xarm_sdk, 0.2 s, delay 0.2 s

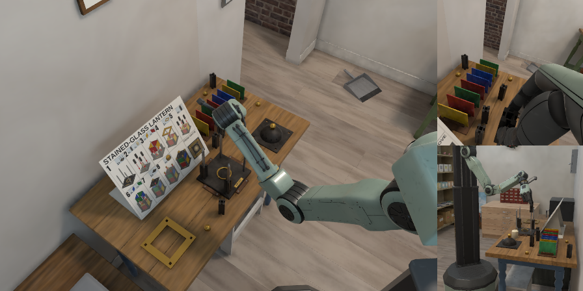R 658 357 262, 24 29 -93, 76 -65 0, 7, tips 20 38 148, 21 75 149, 8 53 76, -13 51 68. Base. Camera -252 419 1285, 61 -3 -79, -5 -100 1
arm.set_servo_cartesian([657.7, 357.0, 262.0, -179.9, -22.3, 49.6])
arm.set_gripper_position(54)
arm.move_thumb(19.6, 37.8, 148.0)
arm.move_index(21.2, 75.2, 149.4)
arm.move_middle(8.2, 53.3, 75.9)
arm.move_ring(-13.5, 50.8, 67.7)
base.move(0.0, 0.0, 0.0)

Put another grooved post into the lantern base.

arm.set_servo_cartesian([658.2, 356.5, 207.4, -179.9, -22.4, 49.6])
arm.set_gripper_position(0)
arm.move_thumb(21.4, 50.2, 144.9)
arm.move_index(23.0, 62.9, 145.8)
arm.move_middle(8.2, 53.4, 75.8)
arm.move_ring(-13.5, 50.8, 67.6)
base.move(0.1, 0.0, 0.0)
